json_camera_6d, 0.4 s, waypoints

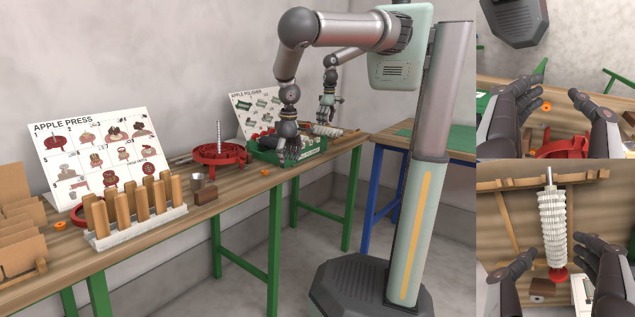R 491 -213 1744, 1 94 34, -73 24 -64, 57, tips 0 -39 145, 23 36 146, 0 36 146, -23 36 146. L 180 -2 1161, 1 94 34, -63 27 -73, 40, tips 0 30 145, 23 -28 146, 0 -28 147, -23 -28 146. Base. Camera 499, -1 -94 -34
{"right": {"position": [0.491, -0.213, 1.744], "rotation": [0.682, 0.243, -0.690, -0.731, 0.241, -0.638], "gripper": 0.057, "thumb": [0.000, -0.039, 0.145], "index": [0.023, 0.036, 0.146], "middle": [0.000, 0.036, 0.146], "ring": [-0.023, 0.036, 0.146]}, "left": {"position": [0.180, -0.002, 1.161], "rotation": [0.777, 0.202, -0.597, -0.630, 0.269, -0.729], "gripper": 0.040, "thumb": [0.000, 0.030, 0.145], "index": [0.023, -0.028, 0.146], "middle": [0.000, -0.028, 0.147], "ring": [-0.023, -0.028, 0.146]}, "base": [0.000, 0.000, 0.000]}

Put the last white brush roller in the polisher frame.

{"right": {"position": [0.493, -0.171, 1.759], "rotation": [0.681, 0.241, -0.691, -0.732, 0.241, -0.637], "gripper": 0.058, "thumb": [0.000, -0.038, 0.145], "index": [0.023, 0.036, 0.146], "middle": [0.000, 0.036, 0.146], "ring": [-0.023, 0.036, 0.146]}, "left": {"position": [0.180, -0.003, 1.161], "rotation": [0.777, 0.202, -0.597, -0.630, 0.270, -0.728], "gripper": 0.041, "thumb": [0.000, 0.030, 0.145], "index": [0.023, -0.027, 0.147], "middle": [0.000, -0.029, 0.147], "ring": [-0.023, -0.028, 0.147]}, "base": [0.000, 0.000, 0.000]}
